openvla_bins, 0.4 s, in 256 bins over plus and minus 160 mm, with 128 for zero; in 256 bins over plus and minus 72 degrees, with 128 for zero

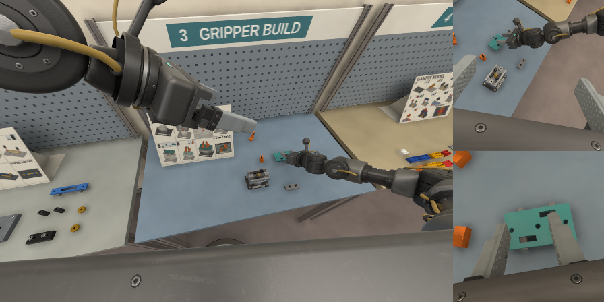R 331 14 825, -18 -18 97, 97 -19 15, 43. L -1 -74 257, 72 6 69, 52 61 -60, 110. Base. Camera 1612, 0 -59 -81

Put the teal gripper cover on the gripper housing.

131 128 132 128 130 130 100 128 128 128 128 128 128 255 128 128 128
